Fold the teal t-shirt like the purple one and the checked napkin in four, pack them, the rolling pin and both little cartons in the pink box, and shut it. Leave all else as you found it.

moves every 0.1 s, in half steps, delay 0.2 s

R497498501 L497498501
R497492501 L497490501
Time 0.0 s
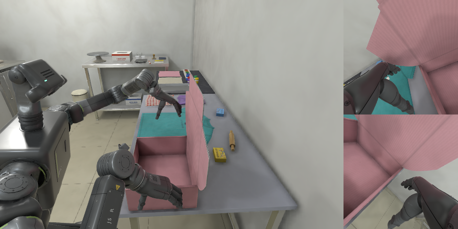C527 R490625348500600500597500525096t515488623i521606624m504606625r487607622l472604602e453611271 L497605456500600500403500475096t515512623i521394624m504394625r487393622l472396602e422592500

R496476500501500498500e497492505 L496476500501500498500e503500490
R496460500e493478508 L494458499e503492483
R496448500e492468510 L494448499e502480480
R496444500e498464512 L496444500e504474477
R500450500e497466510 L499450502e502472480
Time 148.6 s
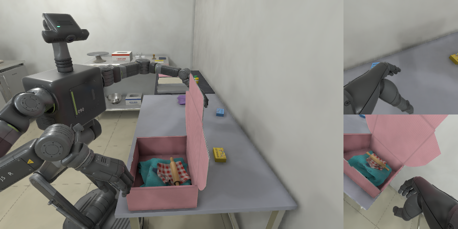C527 R458609349501600500598499519039t515520624i521573625m504574625r488574621l473576609e366591320 L544622525490592461401486492096t515511623i521397625m504395626r487394622l472396603e452568571

hold
hold
B501500496
B504499482
B508497464
B511496452
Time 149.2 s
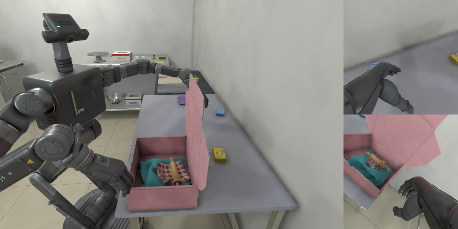C527 R457609348501600500598499518039t515520624i521573625m504574625r488574621l473576609e365591320 L545622524490592461401486492096t515511623i521397625m504395626r487394622l472396603e452568571

B511497451
B509497459
B505498476
hold
hold
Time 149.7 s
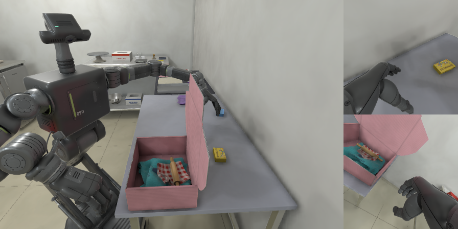C527 R445609334501600500600499503039t515520624i521573625m504574625r488574621l473576609e349591321 L558622494484592463401486508096t515511623i521397625m504395626r487394622l472396603e474568555

hold
hold
hold
hold
hold
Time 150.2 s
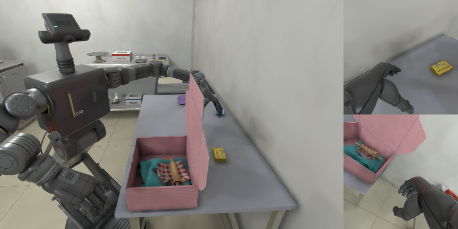C527 R443609334501600500600499502039t515520624i521573625m504574625r488574621l473576609e348591321 L558622493484592463401486509096t515511623i521397625m504395626r487394622l472396603e475568554

hold
L500498496
L501498473
L504500447
L506500419500502500500
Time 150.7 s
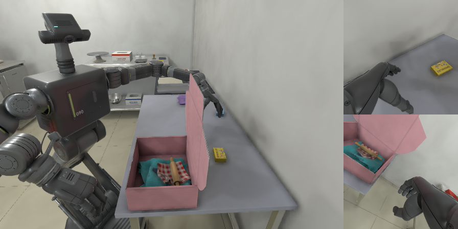C527 R443609334501600500600499502039t515520624i521573625m504574625r488574621l473576609e348591321 L559622492484592463401486509096t515511623i521397625m504395626r487394622l472396603e475568554

L508500404
L509500397501502498500
L510500396501502498500
L509502397500502500500e545498431
L508508399500502500500
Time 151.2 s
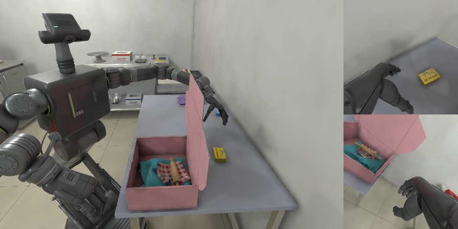C527 R443609334501600500600499502039t515520624i521573625m504574625r488574621l473576609e348591321 L561622468484592464401487510096t515511623i521397625m504395626r487394622l472396603e485569543

L508520404
L506534412
L505536429
L503530454
L501516478
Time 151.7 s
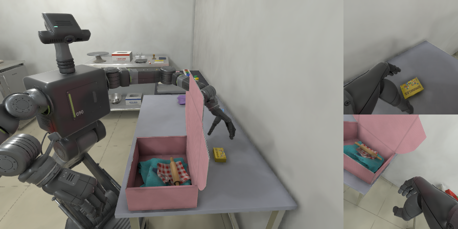C527 R443609334501600500600499502039t515520624i521573625m504574625r488574621l473576609e348591321 L563628442483592464402486512096t515511623i521397625m504395626r487394622l472396603e495571524

hold
hold
hold
hold
hold
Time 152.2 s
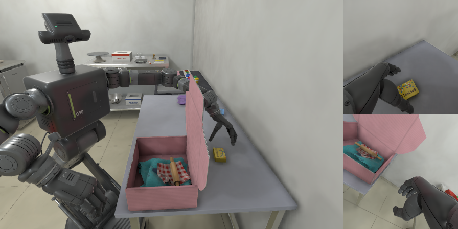C527 R443609334501600500600499502039t515520624i521573625m504574625r488574621l473576609e348591321 L564631438483592464402486511096t515511623i521397625m504395626r487394622l472396603e497573519

hold
L499496502
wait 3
L499518502t500497501i500504501m500504500r500505500l500502501
L499538502
L497550501t500497501i500502500m500504500r500504500e499516493
L499550502t500495501m500504500r500505500e500514491
L499544502499498497500t500496500m500504500l500499500
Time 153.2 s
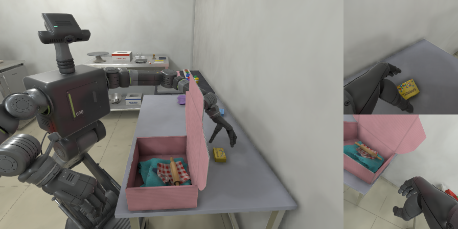C527 R443609334501600500600499502039t515520624i521573625m504574625r488574621l473576609e348591321 L564636438483592464402486511093t515509624i521403627m504398626r487398622l472398603e497575518

L497540501t500497500i500495499m500504500r500505500l500498499
L498528499t500498500i501491498m500504500r500505500l500496498
L499520502t500497500m500504500r500505500
L499508502t500497500i500496499m500504500r500505500
Lt500497500m500505500r500505500
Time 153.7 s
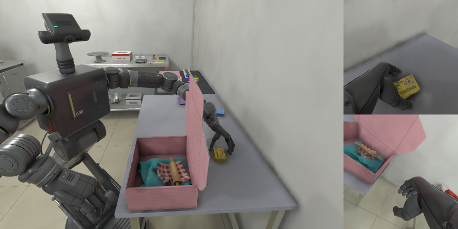C527 R443609334501600500600499502039t515520624i521573625m504574625r488574621l473576609e348591321 L564647438484592464401487511086t515503625i521400626m504404626r487405622l472397603e497579516

Lt500497500m500505500r500505500
Lt500497500m500505500r500505500
L499498502m500505500r500505500
Lt500498500m500505500r500505500
Lt500498500m500505500r500505500
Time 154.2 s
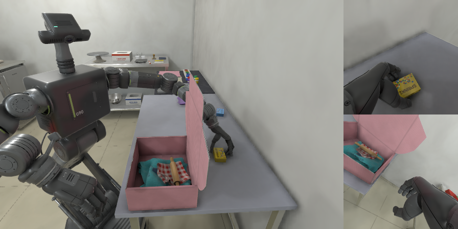C527 R443609334501600500600499502039t515520624i521573625m504574625r488574621l473576609e348591321 L564649438484592464401487511079t515498625i521397625m504411626r487413622l472394601e497580516

Lt500498500m500505500r500505500
Lt500498500m500505500r500505500
Lt500498500m500505500r500505500
Lt500498500m500506500r500505500
Lt500498500m500506500r500505500
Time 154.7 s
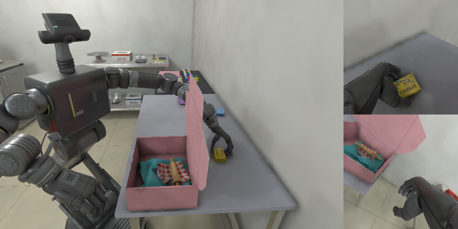C527 R443609334501600500600499502039t515520624i521573625m504574625r488574621l473576609e348591321 L564649438484592464401487511072t515495625i521397625m504419626r487421622l472394601e497580516

Lt500498500m500506500r500505500
Lt500497500m500506500r500505500
Lm500506500r500505500
Lt500499500m500501499r500489500l500501500
Lt500494500i500503501r500487500
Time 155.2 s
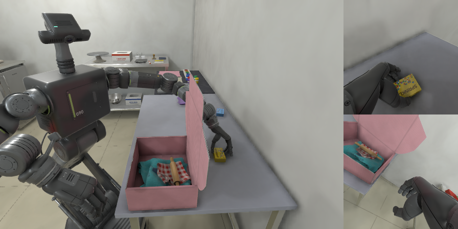C527 R443609334501600500600499502039t515520624i521573625m504574625r488574621l473576609e348591321 L564649438484592464401487511066t515493625i521397625m504428626r488429622l472394601e497580516

Lt500489500i500505502m500501499
Lm500503499l500498499
Lt499491499i500504501m500506499r500502500
Lm500508498r500502500
Li500503500
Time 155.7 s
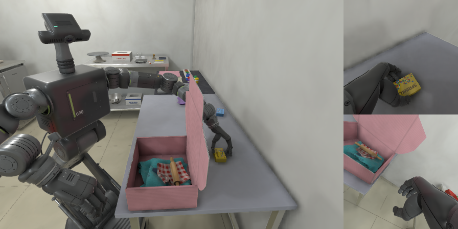C527 R443609334501600500600499502039t515520624i521573625m504574625r488574621l473576609e348591321 L564649438484592464401487511061t516490625i521402626m504426626r487417622l472394601e497580516

L499494502t499492499m501509498r500502500
L499470502
L499442502t499491499i500501500
L498414508499500502500m500509498r500502500
L495402520
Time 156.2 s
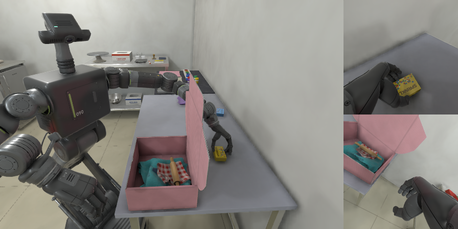C527 R443609334501600500600499502039t515520624i521573625m504574625r488574621l473576609e348591321 L564645438484592464401487511058t516490624i521406627m504427626r488421622l472393600e497579516

L495420554e485462551
L493446586
L492470605
L491482607
L490488609
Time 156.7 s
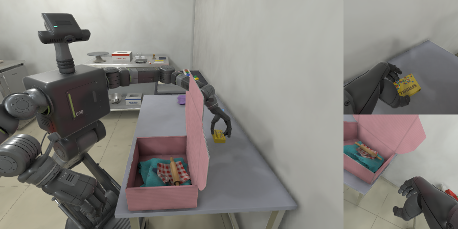C527 R443609334501600500600499502039t515520624i521573625m504574625r488574621l473576609e348591321 L563626452484592464401487510058t516490624i521406627m504427626r488422622l472393600e494571528

L489486611
L490484609
L492486605
L492488585
L494492561
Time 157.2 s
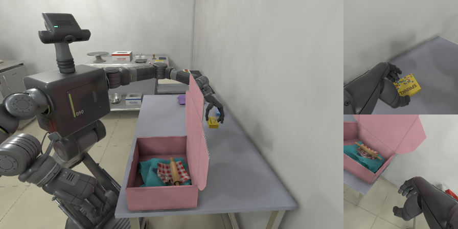C527 R443609334501600500600499502039t515520624i521573625m504574625r488574621l473576609e348591321 L561623481484592463401487511058t516490624i521406627m504427626r488422622l472393600e482569547

L496494532t499490500i500501500m501510498
hold
hold
hold
hold
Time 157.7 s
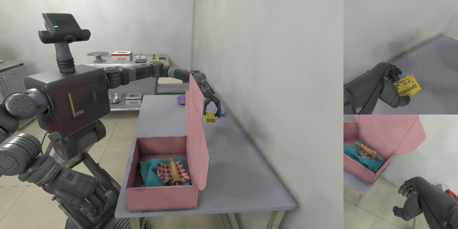C527 R443609334501600500600499502039t515520624i521573625m504574625r488574621l473576609e348591321 L560622492484592463401487511057t515490625i521407627m504428627r488422622l472393600e476569553

hold
B499501505
B495504519
B489507537
B486509549
B485509551
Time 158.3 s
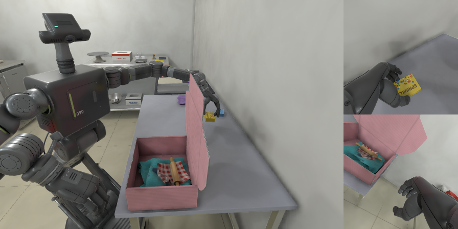C527 R446609335501600501600499504039t515520624i521573625m504574625r488574621l473576609e350591321 L558622496484592463401486508057t515490625i521407627m504427627r488422622l472393600e474569556

B488507541
B493504523
hold
hold
hold
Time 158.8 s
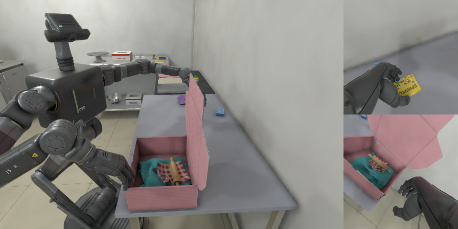C527 R457608354501600500598499519039t515520624i521573625m504574625r488574621l473576609e366591323 L544622530491591461401487493057t515490625i521407627m504428627r488422622l472393600e452569575

hold
Lm500510496r500501500
hold
hold
hold
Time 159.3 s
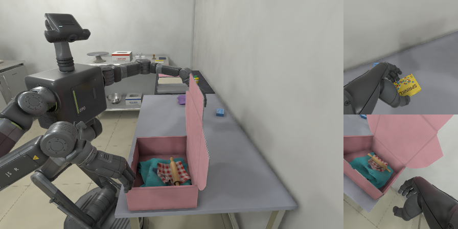C527 R458609352501600500598499519039t515520624i521573625m504574625r488574621l473576609e366591323 L545622528490592461401487493057t515490625i521407627m504428627r488422622l472393600e452569574

L496496495
L479494484500506500500
L458488468501514498500
L436484451501522498500
L421480440501526498500
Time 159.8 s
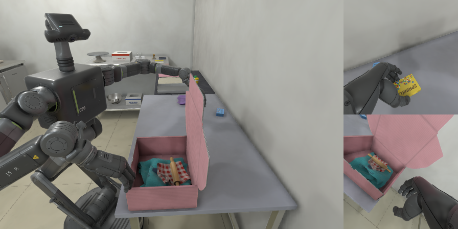C527 R458609353501600500598499519039t515520624i521573625m504574625r488574621l473576609e366591323 L543621527490592461401487495057t515490625i521407627m504428626r488423622l472393600e451569575

L416480437501528498500
L417480435501530498500
L419482436501530498500
L417482435501528498500
L421484433501528498500
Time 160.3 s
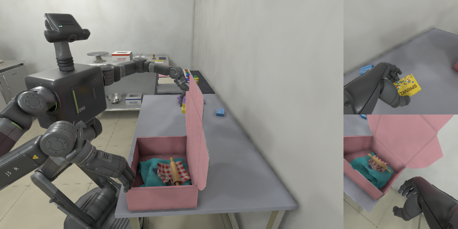C527 R458609353501600500598499519039t515520624i521573625m504574625r488574621l473576609e366591323 L523617512483592466402489518057t515490625i521407627m504428626r488423622l472393600e444567580

L423486429501528498500
L424488428501528498500
L426488424501528498500
L427488425501528498500
L428490423501528498500
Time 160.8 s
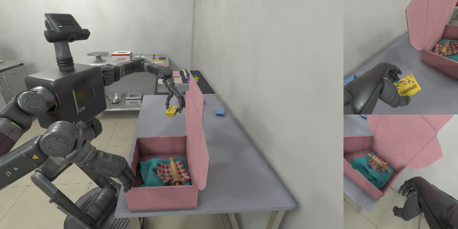C527 R458609353501600500598499519039t515520624i521573625m504574625r488574621l473576609e366591323 L501614494478593473410491543057t515490625i521407627m504428626r488423622l472393600e442567580

L427490422501530498500e543494476
L432490421501530498500e552494469
L446490412501528498500t498489499r500499500
L461494405500528500500
L482496396501530498500
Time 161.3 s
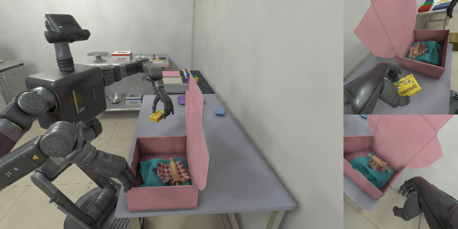C527 R458609353501600500598499519039t515520624i521573625m504574625r488574621l473576609e366591323 L482611474473594481425492565057t515490625i521407627m504428626r488423622l472393600e452567574

L497498395501528498500
L502498394501528498500
L505498393499528497500
L505498393499528497500r500501500
L503498396499528497500e544494392
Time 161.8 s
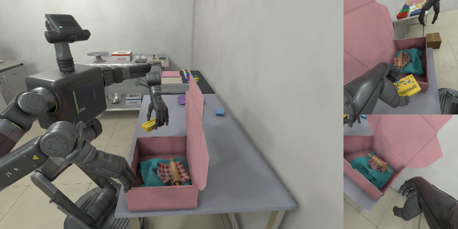C527 R458609352501600500598499519039t515520624i521573625m504574625r488574621l473576609e366591323 L477610447470595490444492583057t514490625i521407627m504428626r488422622l472393600e475568551

L503496396500528496500e536494387
L505496397500526496500e527500387
L503498396499526497500e519506384
L503498396499528497500e510504384
L504498399499528497500
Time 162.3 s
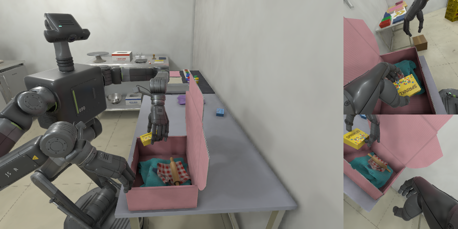C527 R458609352501600500598499519039t515520624i521573625m504574625r488574621l473576609e366591323 L478610418471596498468492594057t514490625i521407627m504428626r488423622l472393600e487568520

L503504401500526496500
L501530416500522496500
L501560436499516497500
L502586467498508499500
L501596494e491546488
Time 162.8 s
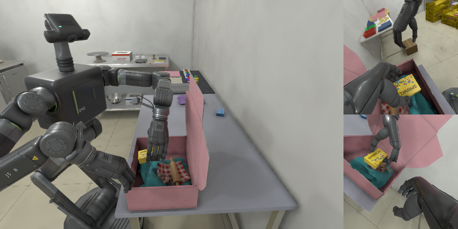C527 R458609352501600500598499519039t515520624i521573625m504574625r488574621l473576609e366591323 L479613391474596506492491599057t514490625i521407627m504428626r488423622l472393600e486571490

L502588505e492540498
L502574505t500489499r500499500
L498562503
L496552503
L499540502501500498500
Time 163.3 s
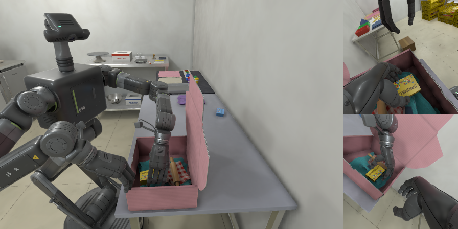C527 R458609352501600500598499519039t515520624i521573625m504574625r488574621l473576609e366591323 L479636386474596507496492600057t515490625i521407627m504428626r488423622l472393600e483583485

L501528503t501488499m500508499r500501500
L500518504
hold
hold
hold
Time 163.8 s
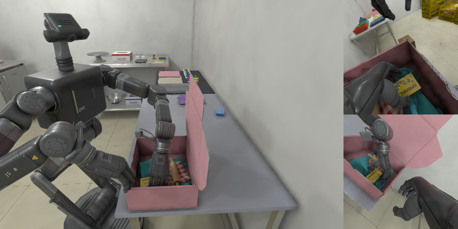C527 R458609352501600500598499519039t515520624i521573625m504574625r488574621l473576609e366591323 L479645386475597507496492600058t517491624i521407627m504429626r488423622l472393600e481588484

hold
hold
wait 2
L500498500500500500500
hold
hold
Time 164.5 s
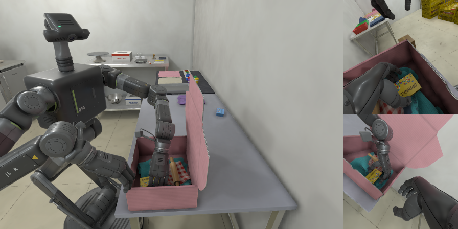C527 R458609352501600500598499519039t515520624i521573625m504574625r488574621l473576609e366591323 L479645386475597507496492600058t518493624i521407627m504431625r488423622l472393600e481588484

hold
hold
hold
L499498502
hold
hold
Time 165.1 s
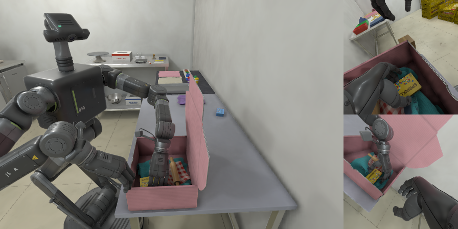C527 R458609352501600500598499519039t515520624i521573625m504574625r488574621l473576609e366591323 L479645386475597507496492600058t518492624i521407627m503430626r488423622l472393600e481588483

hold
Lr500499500
Lt497489500m501503499r500498500l500502501
Lt497496500i500501499m501492499r500492500l500506504
Lt497504500m500485500r500488500l501512506
Lt497507500m500487500r500488500l500509505
Lt498507499m500485499
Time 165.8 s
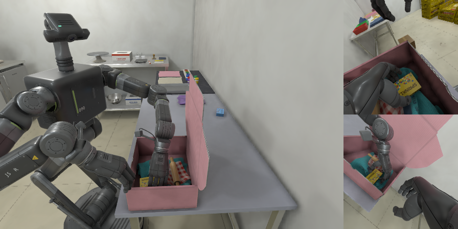C527 R458609352501600501598499519039t515520624i521573625m504574625r488574621l473576609e366591323 L479644386475597507496492600059t517491625i521408626m504425626r488418622l471397603e481588483

Lt498505499m500491499l500503502
Lt499502500l501503501
Lt500500501m500499500
L500492504
L498484508
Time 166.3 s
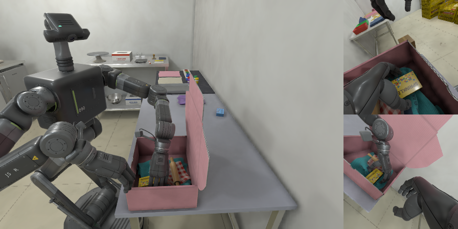C527 R458609352501600501598499519039t515520624i521573625m504574625r488574621l473576609e366591323 L479645386475597507496492600076t515499624i521408626m504409625r488408622l472407608e481588483

L498468508502500501500t500499500
L498448508
L497430505500494500500
L498416503500486496500
L498412503500480491500e513436510
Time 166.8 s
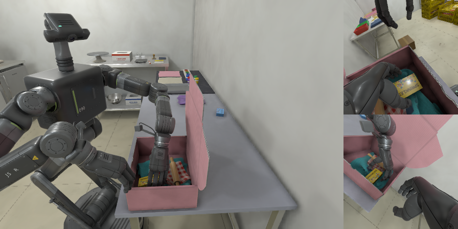C527 R458609352501600501598499519039t515520624i521573625m504574625r488574621l473576609e366591323 L479637387475596508495491599074t515498625i521408626m504409625r488408622l472407608e482585485

L496410503500478491500e511430509
L496420503499482493500
L498438503500486496500
L499462502502492497500
L499484502
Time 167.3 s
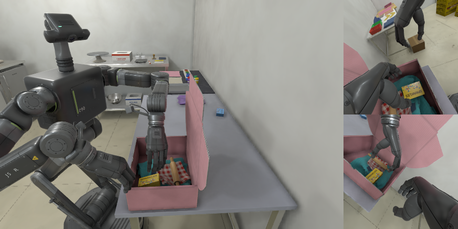C527 R458609352501600501598499519039t515520624i521573625m504574625r488574621l473576609e366591323 L479615387480598504478492597074t515498625i521408626m504409625r488408622l472407608e485570488

L499496502500500500500
hold
hold
hold
L498498503
hold
